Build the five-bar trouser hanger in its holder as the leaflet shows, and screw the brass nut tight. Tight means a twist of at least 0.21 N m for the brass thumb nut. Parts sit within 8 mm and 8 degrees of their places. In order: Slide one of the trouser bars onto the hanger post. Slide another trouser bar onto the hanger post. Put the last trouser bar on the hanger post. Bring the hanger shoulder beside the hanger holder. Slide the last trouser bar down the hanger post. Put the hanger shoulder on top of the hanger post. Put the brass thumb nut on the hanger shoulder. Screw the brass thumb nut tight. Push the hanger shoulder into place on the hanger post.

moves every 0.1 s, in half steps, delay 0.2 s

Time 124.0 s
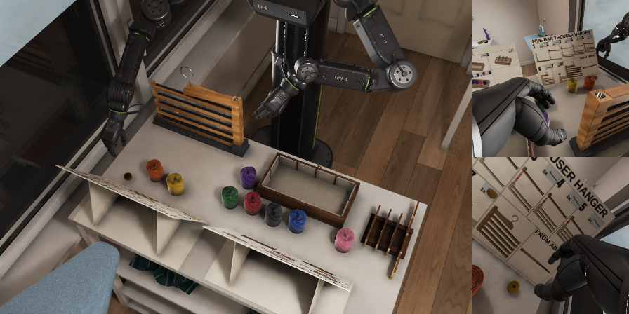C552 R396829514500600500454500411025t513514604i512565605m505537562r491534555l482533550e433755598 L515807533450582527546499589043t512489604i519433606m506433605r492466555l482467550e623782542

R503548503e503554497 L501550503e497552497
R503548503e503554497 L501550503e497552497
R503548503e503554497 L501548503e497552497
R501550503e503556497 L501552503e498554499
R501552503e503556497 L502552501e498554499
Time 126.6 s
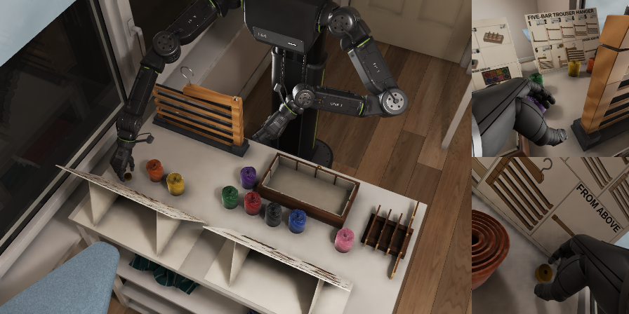C552 R396864513500600500454500411025t513514604i512565605m505537562r491534555l482533550e437789595 L515833533450582527546499589043t512489604i519433606m506433605r492466555l482467550e623809541

hold
hold
Rt500505500i500496500
hold
Rt500505500i500496500
R501500503t500504500i500496500
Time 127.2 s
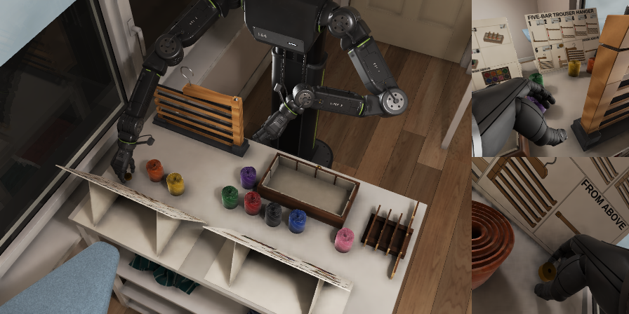C552 R396865513500600500454500411021t513517604i512563605m505537562r491534555l482533550e438790594 L515833533450582527546499589043t512489604i519433606m506433605r492466555l482467550e623809541

Rt500504500i500496500
Rt500504500i500496500
R503500503t499505500i500496500
Ri500495500
Rt500505500i500499500
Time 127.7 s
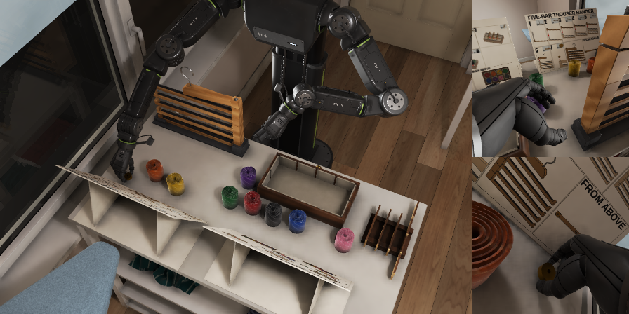C552 R396865513500600500454500411015t513521605i512559605m505537562r491534555l482533550e439790594 L515833533450582527546499589043t512489604i519433606m506433605r492466555l482467550e623809541

Rt500504499i500496499
Rt501508498i502492498m500500499r501500498l500500499
Rt501512496i502487496m500500497l501500498
Ri502488497r500500497
Rt501513497m500500497l501500498
Rt501512497m500500497r500500498l500500498
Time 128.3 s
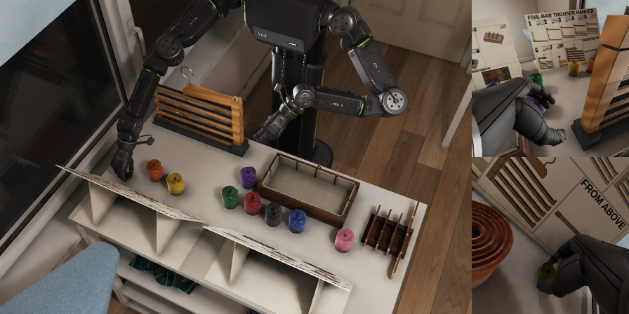C552 R396865513500600500454500411013t513522604i513557605m505537560r492534554l482533548e438790594 L515833533450582527546499589043t512489604i519433606m506433605r492466555l482467550e623809541

Rr500500498
Rm500500497r500500498l500500498
hold
Rm500500498r500500498l500501498
R503492503m500500498r500500498 L499492502
R503482503e501482498 L499482502e498484499
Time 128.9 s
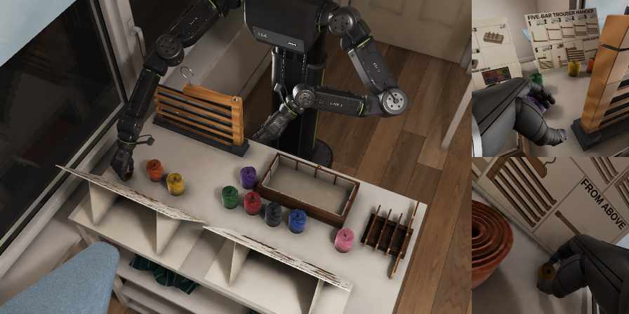C552 R396865513500600500454500411012t513522604i513557605m505537555r492534550l482533545e438790594 L515833533450582527546499589043t512489604i519433606m506433605r492466555l482467550e623809541

R503466503e503468497 L501466503e498468499
R503450503t501512497m500501499r500501499l500501499e503454497 L501452503e498452499
R504436506e495444502 L503440503e497446497
R502432505e494438504 L501436503e498444495
R503436503e497442501 L502438501e497446497
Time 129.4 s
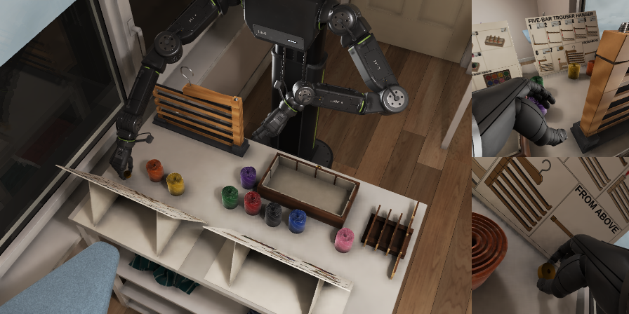C552 R396859513500600500454500411012t513522604i513557605m505538553r492534548l482535543e438783594 L515827533450582527546499589043t512489604i519433606m506433605r492466555l482467550e623802541

R503442503r500501499e501446498 L502444501e497448497
R503446503e503452497 L502448501e498450499
R503446503e503452497 L501448503e498450499
R503448503e505454498 L501450503e498450499
R505446504e503452497 L501450503e498450499
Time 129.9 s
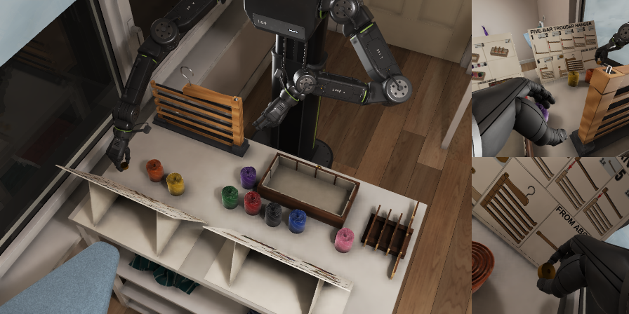C552 R396847513500600500454500411013t513523604i513557605m505538553r492535547l482535543e437771595 L515814533450582527546499589043t512489604i519433606m506433605r492466555l482467550e623791540

R505446504e503450497 L501448503e498448499
R503446503e503450497 L501448503e498448499
R503448503e503452497 L501450503e498450499
R503450503e505456498 L502452501e498452499
R503448503e503454499 L502450501e498452499
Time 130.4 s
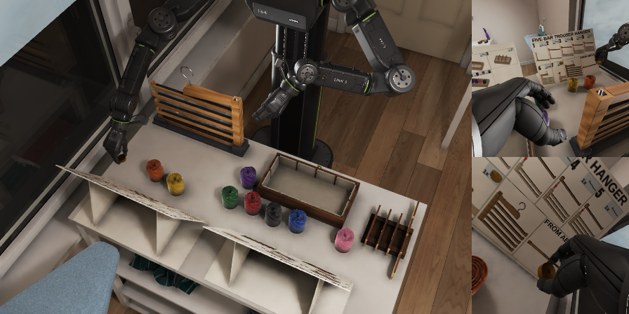C552 R396836513500600500454500411013t513523604i513557605m505538553r492535547l482535543e437760595 L515803533450582527546499589043t512489604i519433606m506433605r492466555l482467550e623780540

R502450505e505456498 L501452503e498452499
R502450505e506456496 L501452503e497452501
R502456505e514462492 L501458503e499452504
R503466503e514472490 L501470503e499462504
L501484503
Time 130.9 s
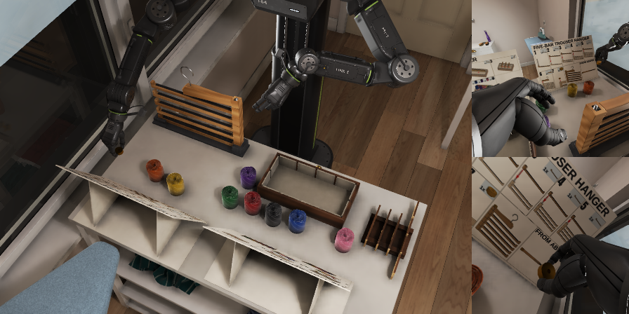C552 R396826513500600500454500411013t513523604i513557605m505538553r492535547l482535543e437750595 L515793533450582527546499589043t512489604i519433606m506433605r492466555l482467550e623770541

hold
hold
R507492503500498500500 L499502504499500502500
R533472508500488500500 L486532510505500510500
R564452518501478498500 L470566517510500519500
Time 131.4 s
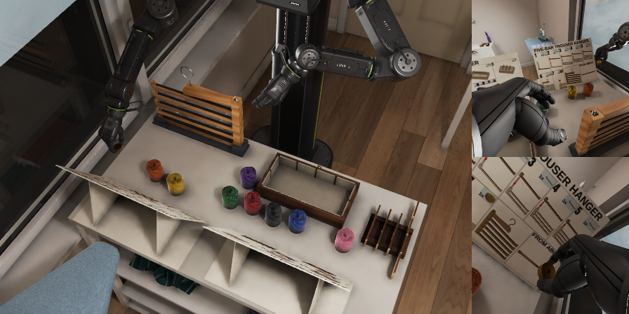C552 R396823513500600500454500411013t513523604i513557605m505538553r492535547l482535543e438748594 L515791533450582527546499589043t512489604i519433606m506433605r492466555l482467550e623768541

R594444529501468496500 L459590523514500526500
R612448536502464494500 L456598526513500528500
R623454538504462495500e462442543 L455592528512498526500
R626458539503460497500e471452536 L453580527511498521500
R627460537503460497500e479454533 L456556526507498515500
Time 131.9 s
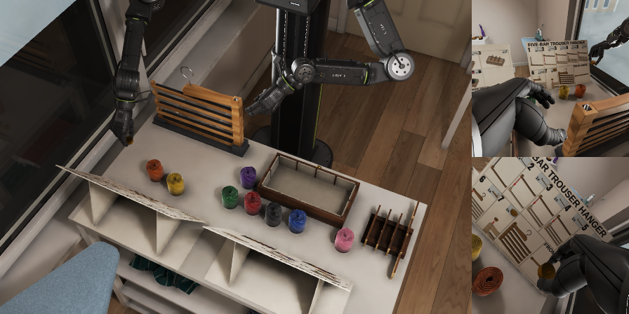C552 R411815517501600501471501404013t513523604i513557605m505538553r492535547l482535543e427734605 L507806536438571533547499588043t512489604i519433606m506433605r492466555l482467550e620778550

R626462539501462496500t502512497i501489497r499501500 L459534523
R626462541501462496500 L462518520
R620464539501466498500 L467512520
R586472528501476498500 L477506515500500500500
R547484518501486498500
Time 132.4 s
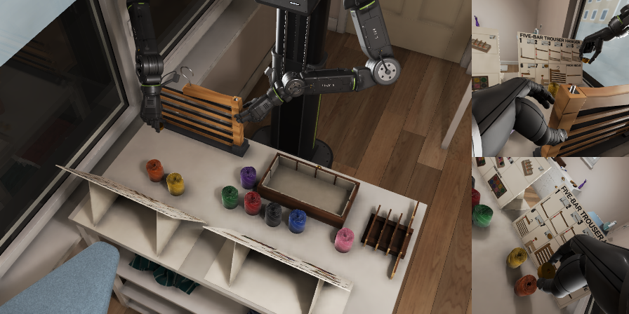C552 R439806524501600502501502400012t515523604i513557605m505538553r491536547l482535543e423727611 L497816542432564536546500589043t512489604i519433606m506433605r492466555l482467550e613786556

hold
R507498503
hold
hold
hold
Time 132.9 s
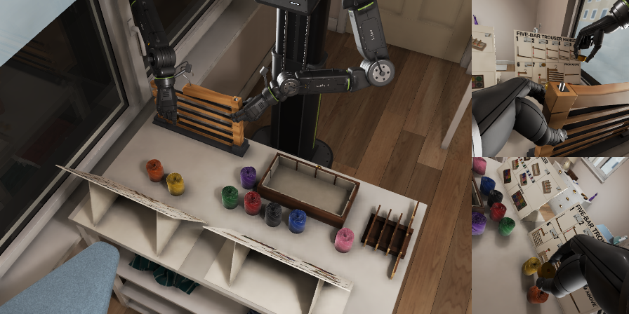C552 R445805526502600502507502400012t515523604i513557605m505538553r491536547l482535543e422726612 L495816542433565536546499589043t512489604i519433606m506433605r492466555l482467550e611787557

Rt499511497
L504498501
hold
hold
hold
R542486514500490500500t500514496i502487496 Lt500497500i500503500m500503500
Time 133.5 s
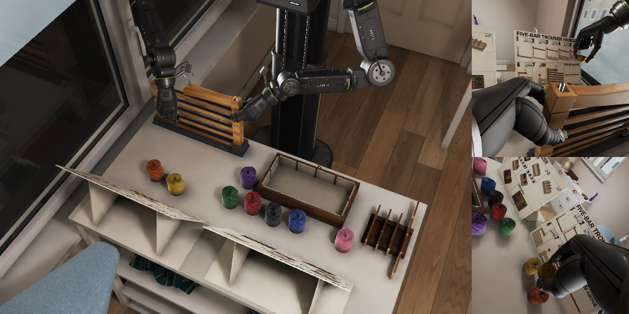C552 R445805526502600502507502400012t514523604i513557605m505538553r491536547l482535543e422726612 L496816542432564536546499589043t512489604i519433606m506433605r492466555l482467550e611787557

R582472527499478502500t500517495i502484495 Lt500495500i500505500m500505500
R610464537499470502500i502483495e499482497 Lt500495500i500505500m500505500
R619462541499466502500e502480494 Lt500495500i500506500m500505500
R623462542498466499500e504482489 Lt500496500i500507500m500505500
R623462542498466499500e509482482 Lt500496500i500507500m500505500e499498491
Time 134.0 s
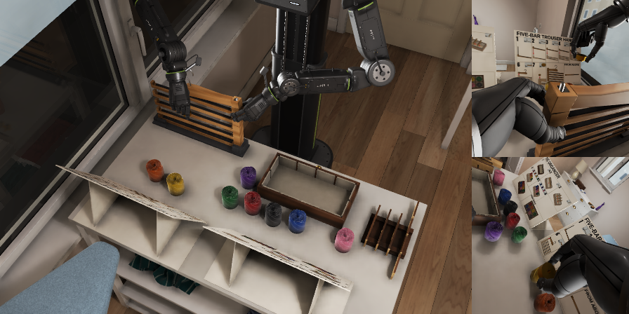C552 R462799532500600502523502403012t513523604i512557605m505538553r491536547l482535543e422723613 L496816543432564536546499589031t513483604i519440606m506439605r492466555l482467550e611787557

R622464544498466499500e511482476 Lt500496500i500507500m500506500
R620468545498466499500 Lt500501500i500501499m500506500
R616472544498466499500 Lt500499500i500503499m500501500
R607482540500470500500 Lt501491498i500506498m500502498r500500499l500500499
R580498532500476500500 Lt501483496i499509498m499505497r500500497l500500498
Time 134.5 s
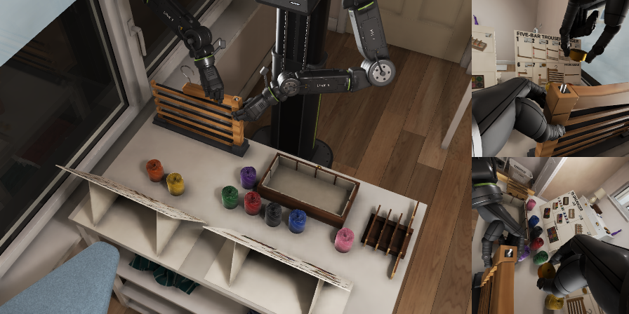C552 R487792540500600500546500411012t513523604i512557605m505538553r491536547l482535543e424721608 L496816542432564536546499589026t512483605i520445605m506444606r492466555l482467550e611786556

R550514521 Lt502480495i499510498m499508497l501500498
R524518511 Li498510497l501499498
Li499511497m500508497r500500498l501499498
L501498503r500500498
R501498503498498499500 Li499511497r500500498l500500498
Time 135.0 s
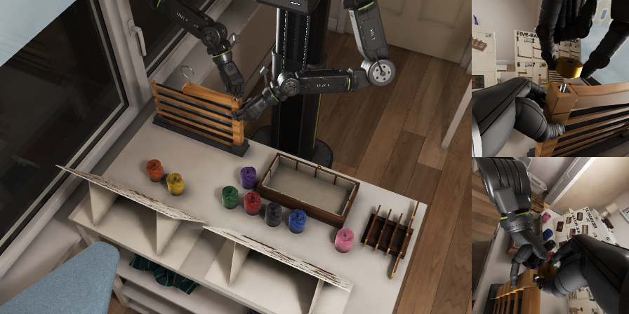C552 R496794543500600500553500415012t513523604i512557605m505538553r491536547l482535543e427723604 L496816542432564536546499589023t513481604i520445606m505445605r492466552l483467547e611786556

R501498503
Lr500500498l500500498
R501498503500500500500
R501502503
R501508503501500498500 Lr500499498l500499499
R501512503499500497500
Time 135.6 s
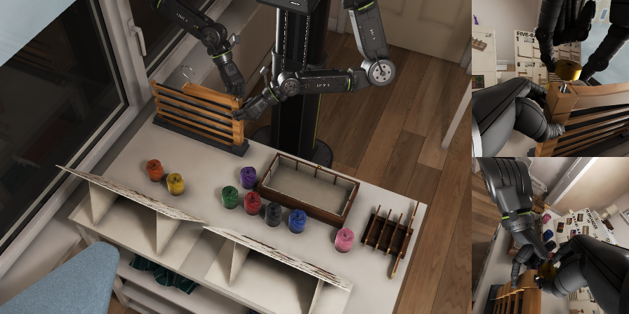C552 R496794543500600500554500416012t513523604i512557605m505538553r491536547l482535543e426723604 L496816542432564536546499589023t513481604i521445606m506445605r492466549l482467544e611786556

R499512504
R499510504
R501510503
R501510503 Lr499499499l500499499
R501510503
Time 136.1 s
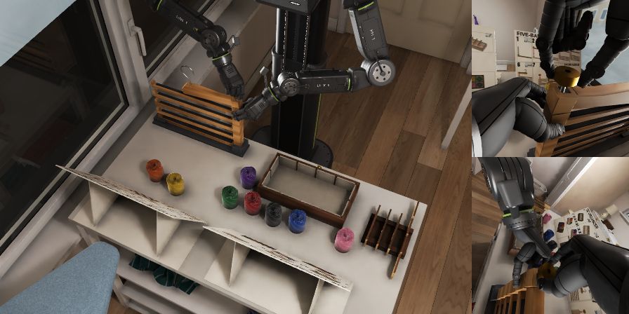C552 R496797543501600499554499416012t513523604i512557605m505538553r491536547l482535543e426725604 L496816542432564536546499589023t513481604i521445606m506445605r492465548l482466543e611786556

hold
R501504503
hold
hold
Rt499517495i503483495
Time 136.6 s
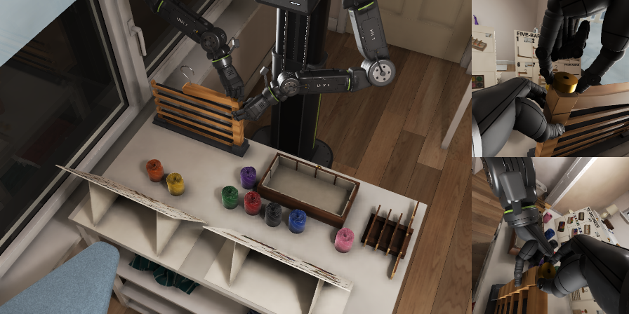C552 R496799543501600499554499416012t513523604i512557605m505538553r491536547l482535543e426726604 L496816542432564536546499589023t513481604i521445606m506445605r491465547l482465543e611786556

Rt501514496i502486496
Rt500501499i500499499m500500501r500500501l500500501
Rt500495500i500505500m500500502r500499502
Rt496496500i504504500m500500503l500499502
Rt490499500i509501500r500500502
Rt486504500i513496500m500500502r500500502l501499502
Rt487507500i512494500
Rt494508500i506492500m500500501
Rt504512499i498489498m500500501r500500501
